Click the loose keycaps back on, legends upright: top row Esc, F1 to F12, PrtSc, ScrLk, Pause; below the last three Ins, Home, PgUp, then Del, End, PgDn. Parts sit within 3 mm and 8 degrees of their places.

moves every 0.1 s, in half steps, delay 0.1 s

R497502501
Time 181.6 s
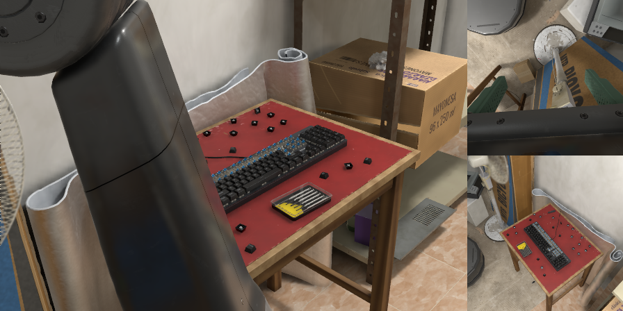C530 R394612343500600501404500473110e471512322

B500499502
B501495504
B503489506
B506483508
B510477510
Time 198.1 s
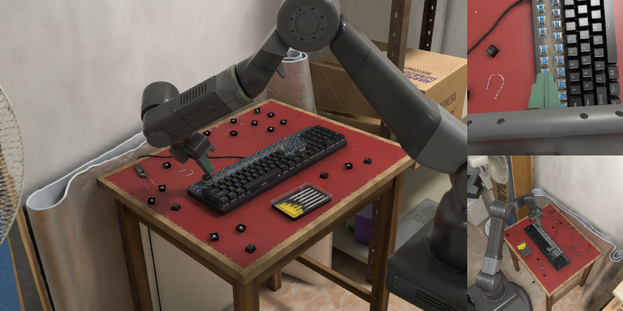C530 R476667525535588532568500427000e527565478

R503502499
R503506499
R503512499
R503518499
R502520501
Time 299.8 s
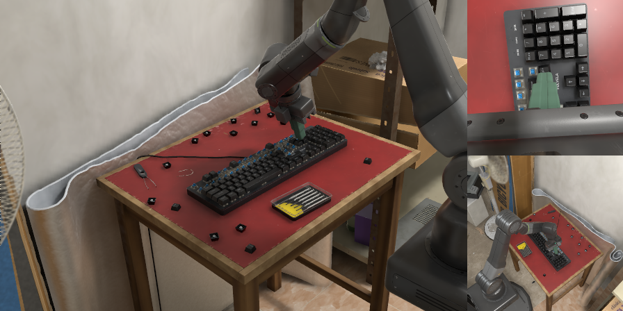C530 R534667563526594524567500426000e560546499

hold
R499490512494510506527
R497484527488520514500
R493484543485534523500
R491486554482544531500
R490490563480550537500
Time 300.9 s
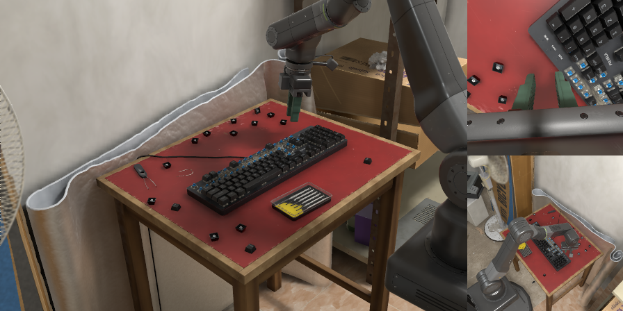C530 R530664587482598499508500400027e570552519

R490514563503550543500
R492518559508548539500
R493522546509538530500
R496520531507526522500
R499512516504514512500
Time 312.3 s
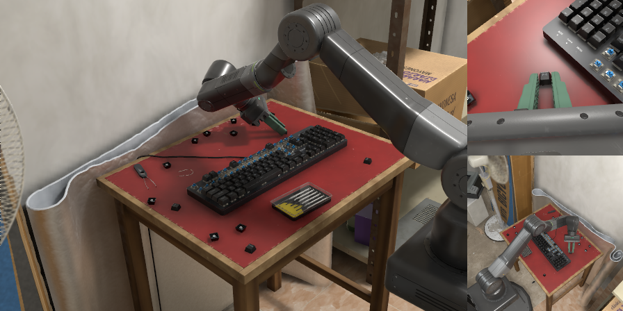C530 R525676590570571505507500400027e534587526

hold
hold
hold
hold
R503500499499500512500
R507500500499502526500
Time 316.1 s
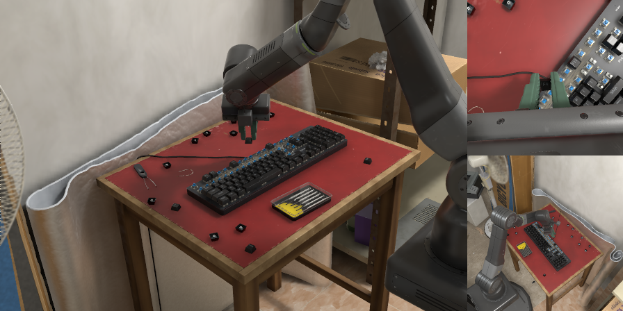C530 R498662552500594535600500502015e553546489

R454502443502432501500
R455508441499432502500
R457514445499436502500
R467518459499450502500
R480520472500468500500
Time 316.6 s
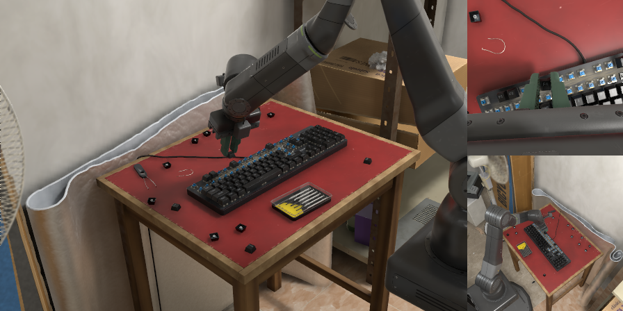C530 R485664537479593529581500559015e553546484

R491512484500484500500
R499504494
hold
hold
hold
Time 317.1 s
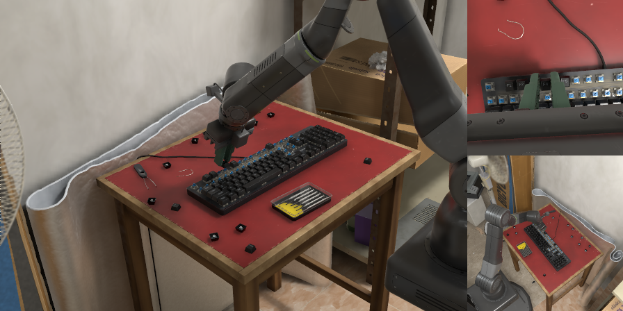C530 R483667535477594526574500567015e551546484

hold
hold
R503496499
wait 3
R503502499
R503506499
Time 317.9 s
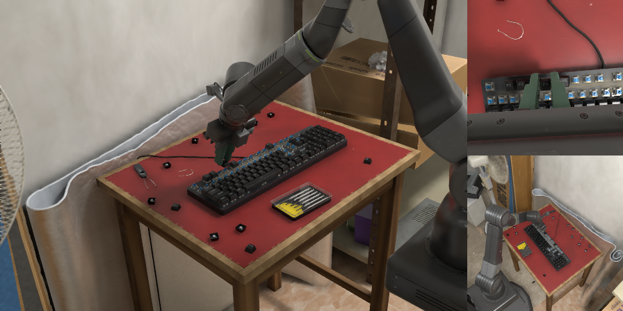C530 R484667535477594526574500567015e551546484

R503510499
R502512501
R502510501
R503506499
hold
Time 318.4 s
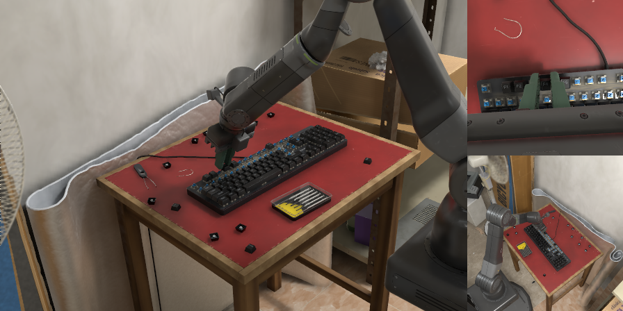C530 R484670535476594526574500567015e550548485

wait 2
R503498499500500500504
hold
R503496499
R503492499
R503488499
R504486498
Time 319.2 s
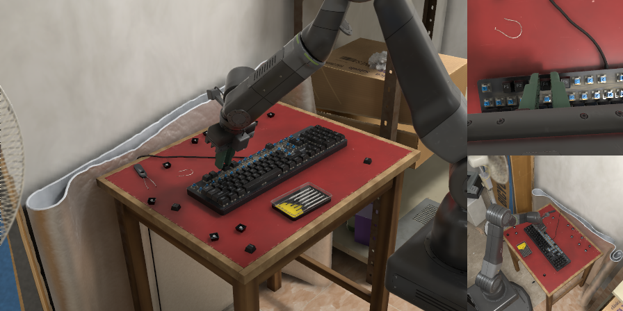C530 R484669535476594526574500567015e551547484

R503490499
hold
hold
hold
R503496499
hold
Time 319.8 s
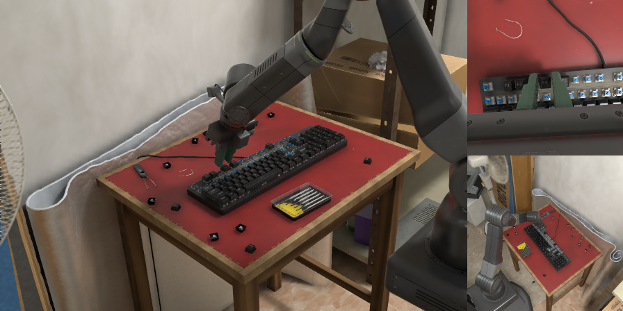C530 R484667535477594526574500567019e551547484

hold
hold
R501498498500500500481
hold
hold
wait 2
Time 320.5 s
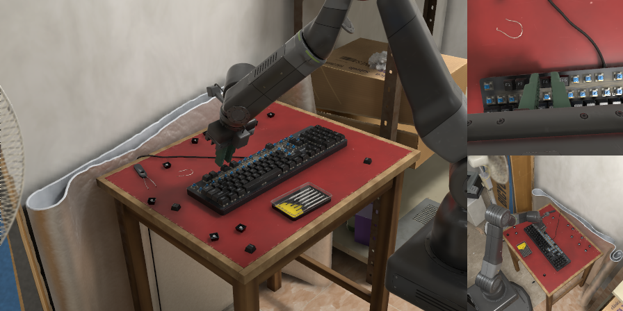C530 R484667535477594526574500567005e551546484

hold
R502502501
R502506501
R503512499
R503518499
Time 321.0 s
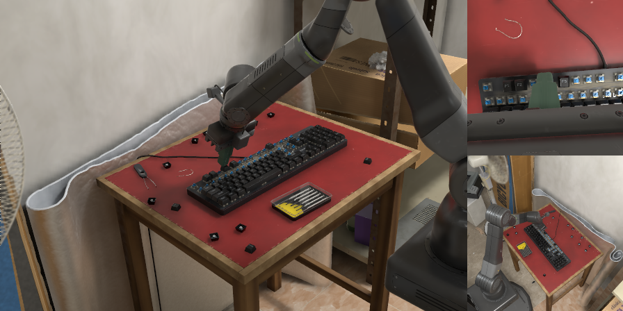C530 R484669535477594526574500567000e550547484

R501520498
R501522498
R502518501
R503506499
R503494499
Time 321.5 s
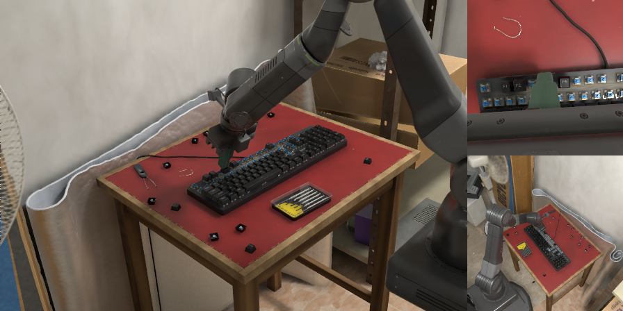C530 R484670535476593527574500567000e550548485

R503484499
R501480498
hold
hold
R502498501
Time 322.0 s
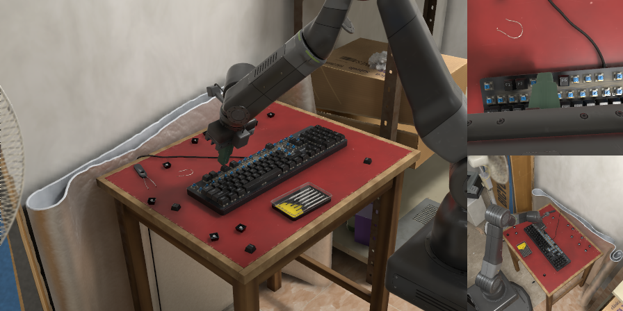C530 R484667535477594526574500567000e551546484

hold
R498496503498506499527
R489492505493518496500
R480490508485532490500
R470492513477546487500
R463494516473554487500
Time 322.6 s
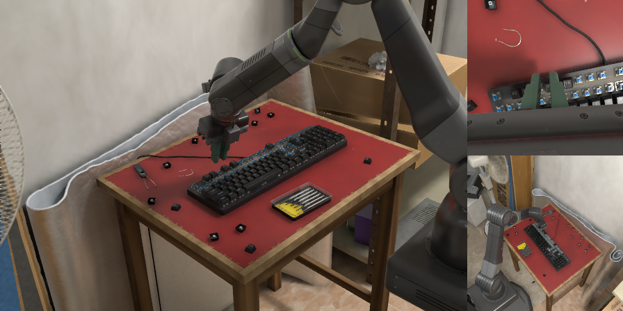C530 R479666537488597521587500549027e547550486

R460496517472556488500
R460498517471556490500
R462500518468556493500
R460502517468556498500
R462502518469556503500
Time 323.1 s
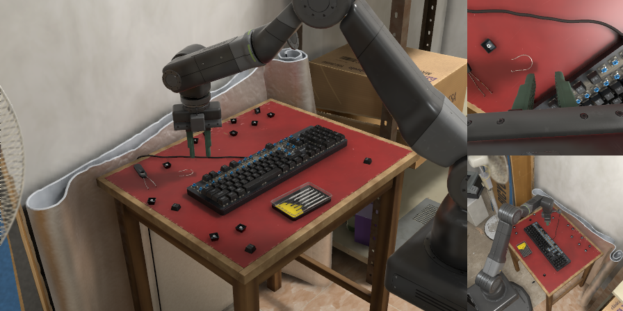C530 R468666542500600495600500498027e535563497

R462502518470556506500
R462502518470558509500
R460504517471558512500
R460506517471556514500
R462508518473556518500
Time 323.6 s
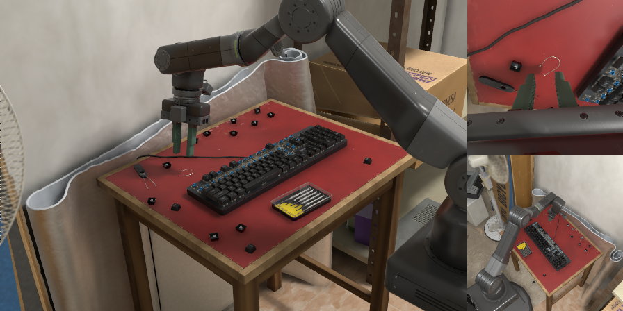C530 R457667546483594472585500447027e532572507

R462510518475556519500
R466510516480550520500
R475512512486538517500
R486508507492524512500
hold
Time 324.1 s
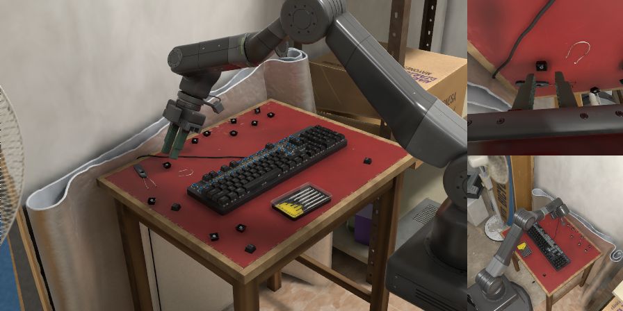C530 R449671550457585469558500418027e534573512

hold
R503498499500500500500
hold
R502506501
R500518500
R500524500500498500500
R501522498
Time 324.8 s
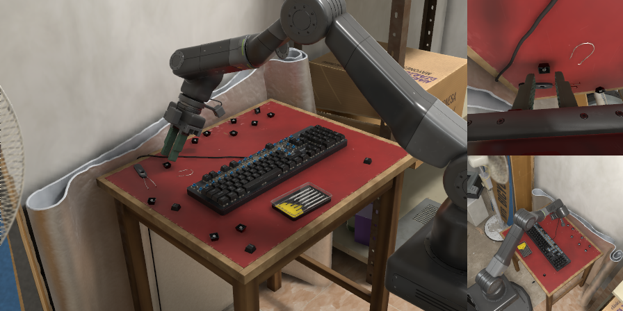C530 R449673550457585469557500418027e533575513

R501514498
R501506498
hold
hold
R503498499500498500488
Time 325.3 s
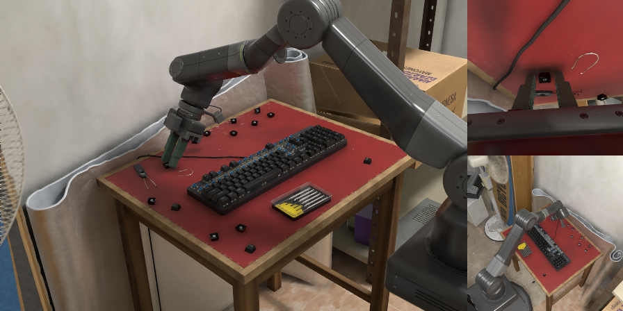C530 R449676550457585469558500418027e532576514

hold
hold
hold
hold
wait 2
R507488504506500494500
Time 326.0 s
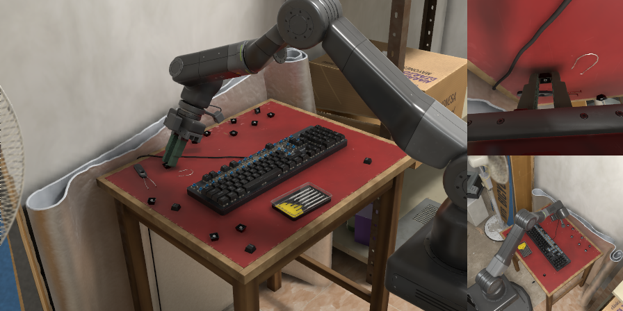C530 R449676550457585469559500419018e532576514

R513480509512500486500
R527474518523500469500
R537476527532500456500
R541480532537500448500
R544488534539500444500
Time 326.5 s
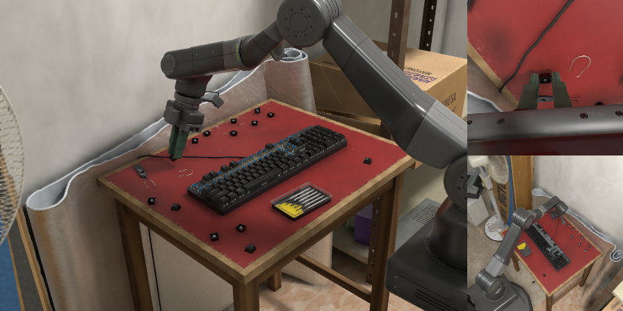C530 R455671555480597486558500419018e530575507

R546494535540500443500
R546498535542500444500
R546506535542500444500
R546510535539500444500
R543520533536500449500
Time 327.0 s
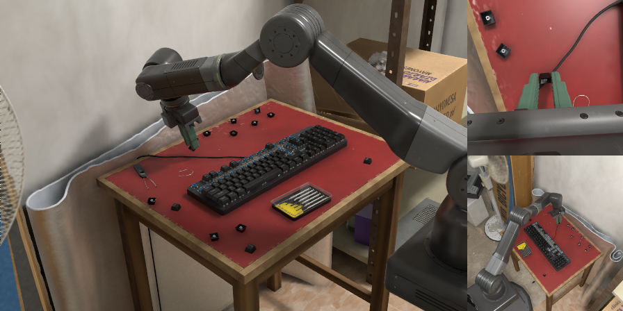C530 R466671564530593522558500419018e519586503

R536526526530500458500
R523522515519500474500
R512516508508500488500
hold
hold
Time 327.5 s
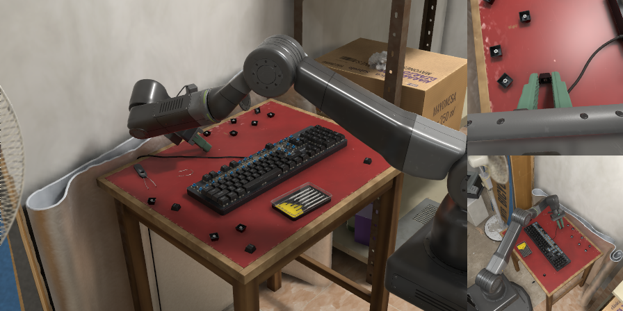C530 R472675569552577538558500419018e514596502

hold
R502498501500500500500
hold
hold
hold
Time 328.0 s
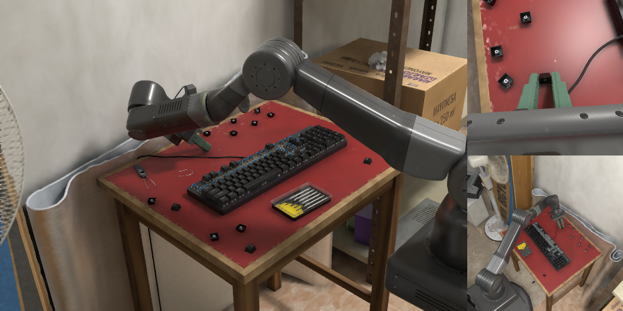C530 R472675569553576538558500419018e514597502

hold
R503500499499500502509
hold
R503498499500500500500
hold
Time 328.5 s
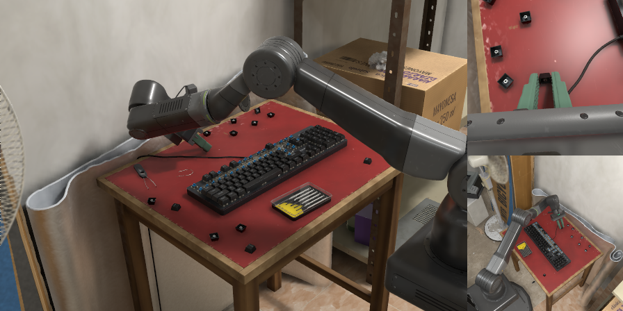C530 R472675569552577537558500419027e514596503

R503498499498500503500
R503500499490500515500
R504498501481498528500
R504494501470498542500
R503492499460498553500
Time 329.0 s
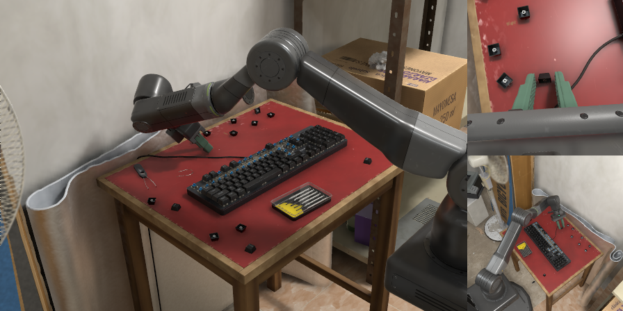C530 R472675569541586530559500419027e520586505

R502492501456500559500
R500494500457500561500
R500496500457498561500
R501496498457498558500
R503498499457498558500
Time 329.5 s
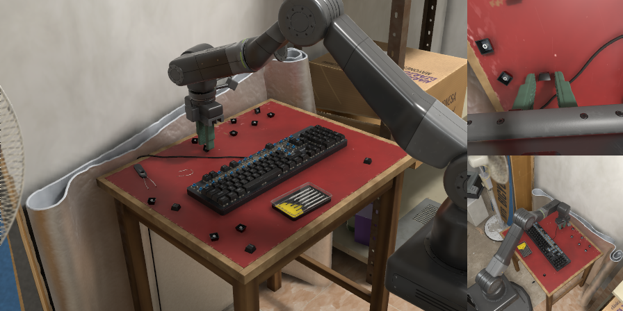C530 R472675569494600496560500420027e534574513

R503502499459498554500
R501504503468500544500
R500506500478500529500
R501504498488498514500
hold
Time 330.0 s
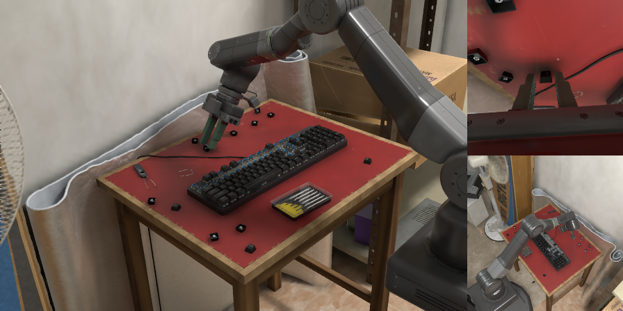C530 R472676569454582466560501420027e545574527

hold
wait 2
R499500497
hold
R501500496
hold
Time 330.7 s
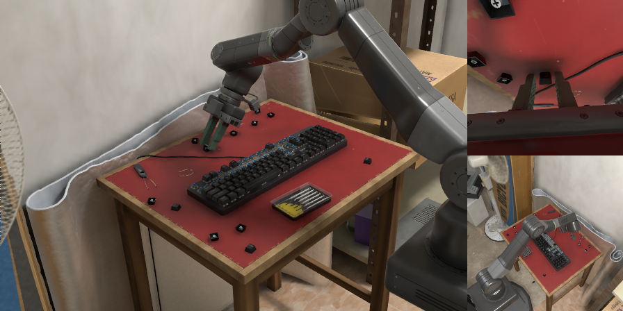C530 R472676569454581465561500421027e544575527

R501498498
hold
R500498500500500500489
hold
hold
hold
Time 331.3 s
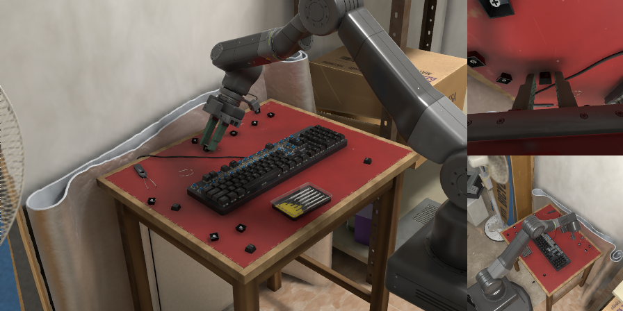C530 R472676569454581465561500421027e544575527

hold
hold
R503498499501500498500
R503492499506500492500
R503488499514500483500
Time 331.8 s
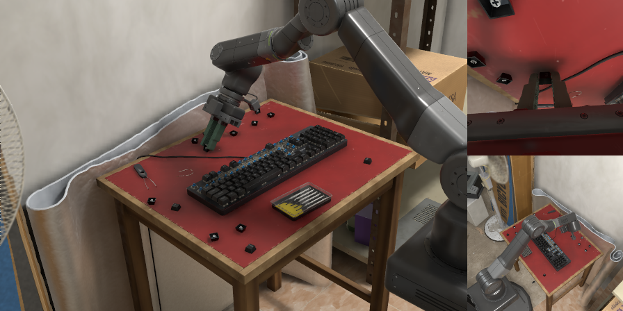C530 R472676569456583466561500421018e544574526

R504488501527500467500
R506492502537500452500
R505494503542500444500
R507496504543500442500
R508500506545500443500
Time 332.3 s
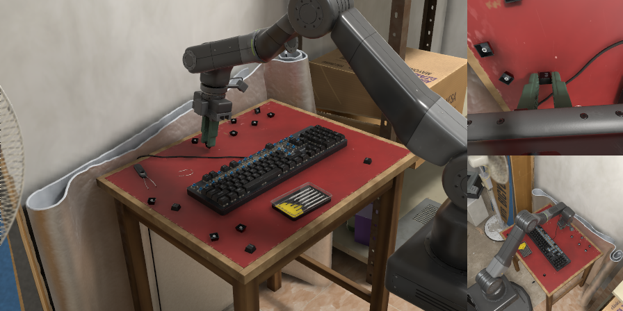C530 R474674570495600495561499421018e535573514

R508500506545500443500
R507502504545500443500
R508504506545500443500
R508506506542500444500
R508508506538500451500
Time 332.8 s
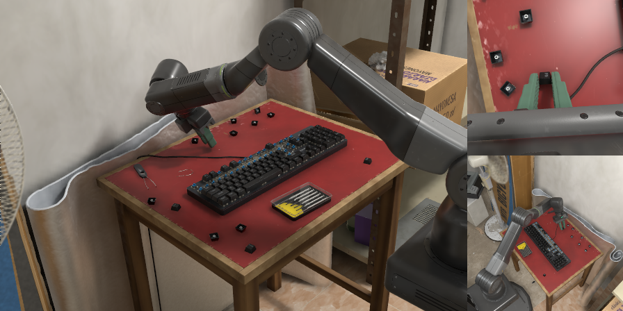C530 R475674572543584533561500421018e519588505

R506512502524500468500
R504510501513500484500
R504504501
R504502501501500498500
hold
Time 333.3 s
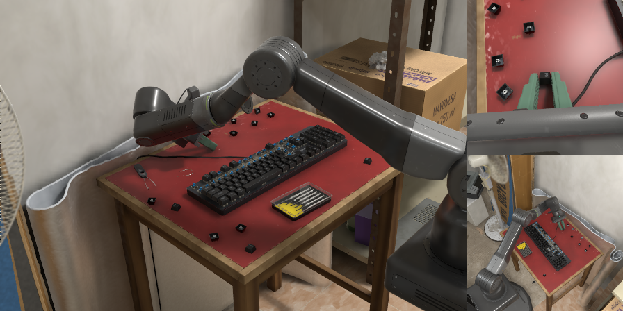C530 R475676572555571543561500421018e514597503

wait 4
R503498502
hold
hold
hold
R503498499500500500509
hold
hold
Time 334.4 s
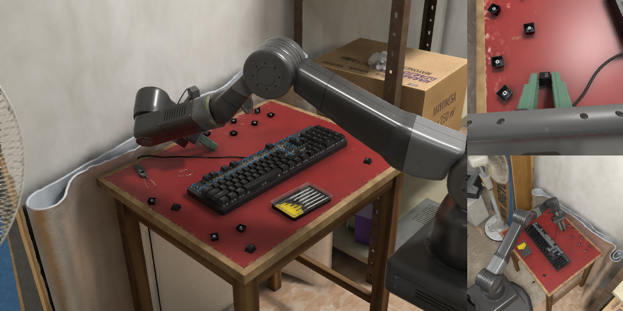C530 R476676573556571543561500421018e514597503

hold
hold
hold
hold
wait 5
R508498503491500513500
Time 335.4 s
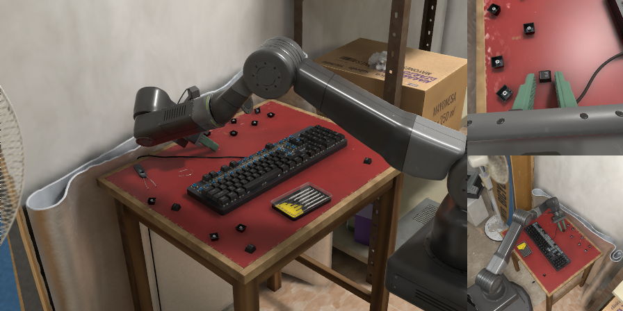C530 R476676573556571543561500421027e514597503

R512498508482502524500
R517496511477502531500
R513498509478500529500
R509496504488500518500
R504498501496500507500
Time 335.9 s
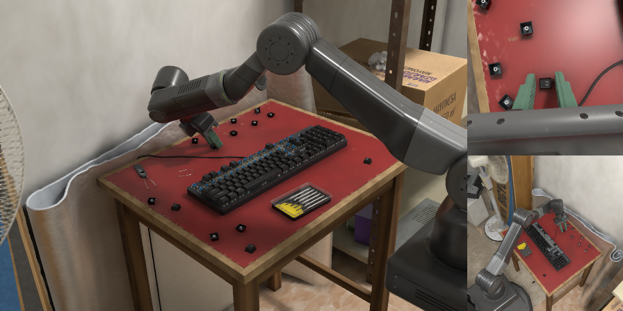C530 R479676575539587530560500420027e522585507

hold
hold
R501498498500500500487
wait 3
R502498501
hold
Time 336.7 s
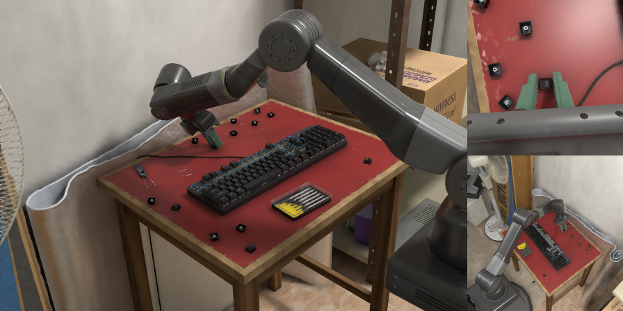C530 R479676574538588529560500420016e522585507

hold
R503492499500500500497
R503486499500502500500
R505480496500514500500
R510480492500530500500
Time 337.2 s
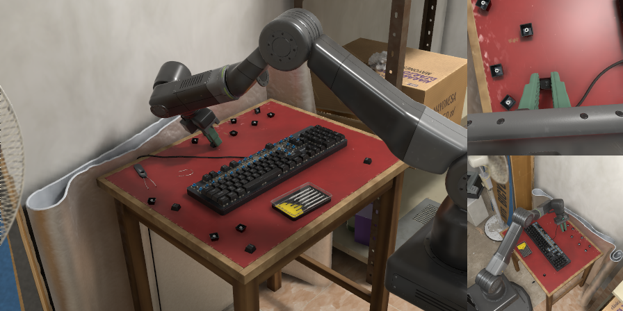C530 R479674574540588528557500418016e523585507

R516480487500548500500
R521478483500562500500
R524480482500568500500
R524482482499570502500
R522486481497570501500
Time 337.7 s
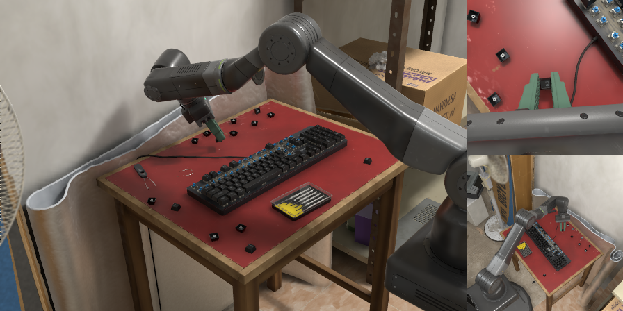C530 R484669570548588503506501400016e523588512

R522486481498568499500
R523488479498568499500
R523486479500570500500
R522488481500570500500
R522490481500568500500
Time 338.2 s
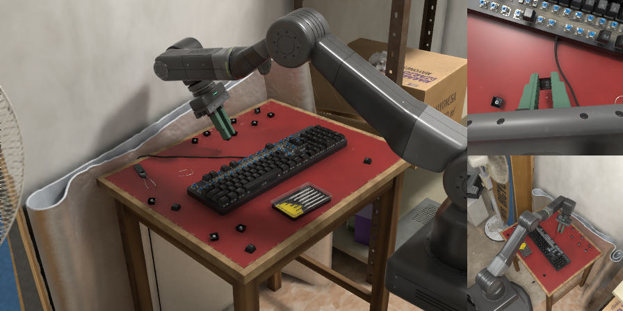C530 R489666565540588474445500417016e528586518

R522490481500568500500
R522492481497570501500
R522492481499570502500
R522492481500570500500
R520492480500570500500
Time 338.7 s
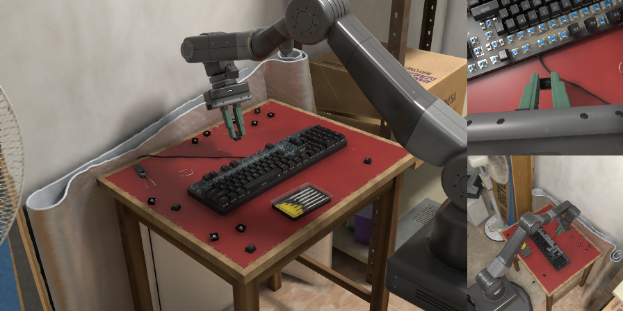C530 R495664560516588455406500466016e539574521

R521494483500568500500
R522494481500568500500
R522496481500568500500
R522498481499570502500
R522500481499570502500
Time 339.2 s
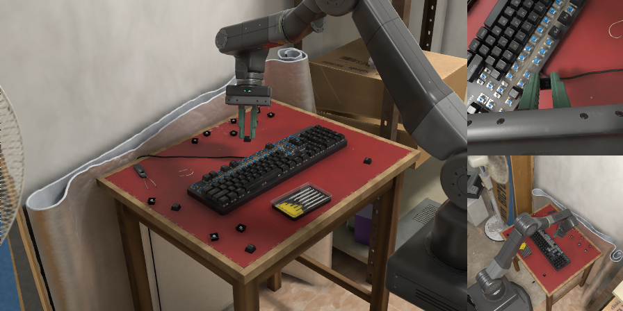C530 R500664555486588454405500530016e553560518

R522502481500568500500
R519506482500564500500
R516510487500552500500
R513510492500534500500
R506506494500516500500
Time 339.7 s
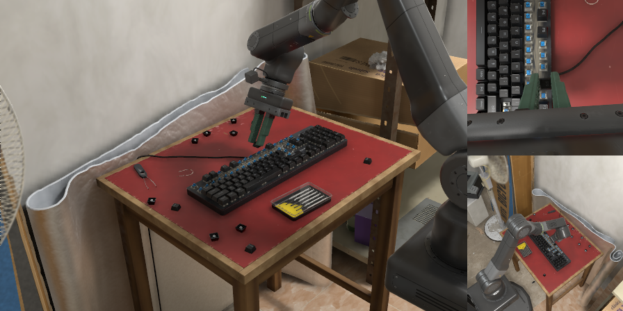C530 R505666551465588467432500573016e562551512

hold
hold
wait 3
R499500497
hold
hold
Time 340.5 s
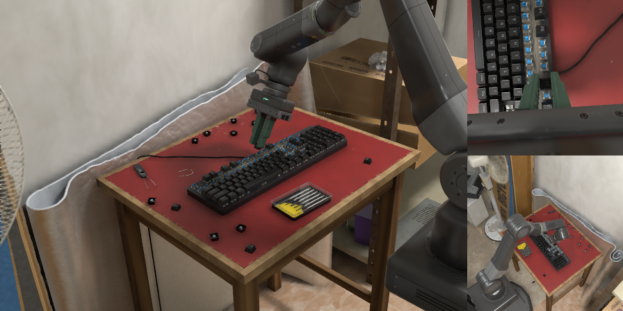C530 R505666551464588468433500574016e562551511

hold
R501502498500502500500
R501506498500504500500
R501510498500504500500
R501512498
R501510498500502500500
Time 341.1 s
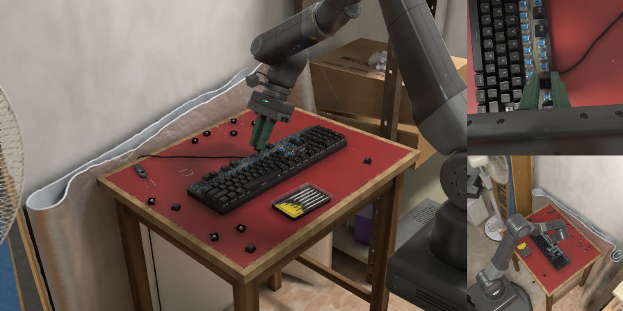C530 R505668551463588469435500576016e562551512

R501506498
hold
R501500498
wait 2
R501500498500500500504
hold
R501498498
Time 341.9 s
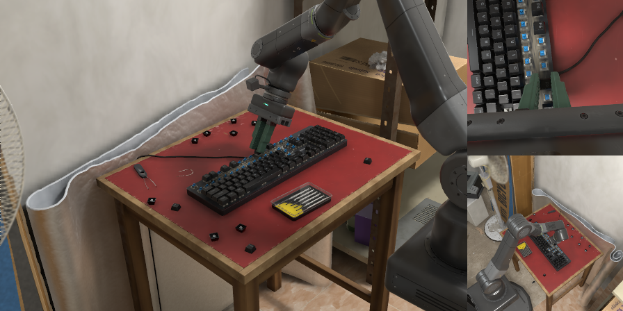C530 R505670551463588469435500576016e561552512

hold
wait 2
R501496498
R501492498
R501488498
R501488498
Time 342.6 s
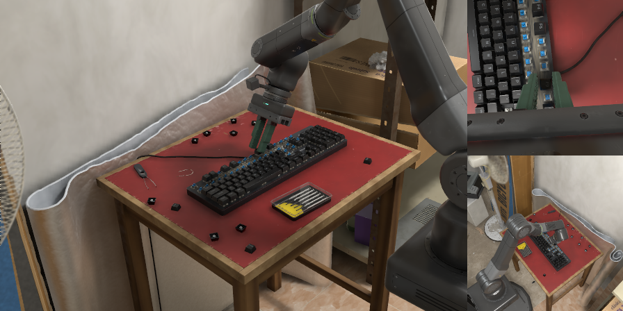C530 R505669551463588469435500576020e562551512

R501490498
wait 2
R500498500
hold
R501498498500500500480
hold
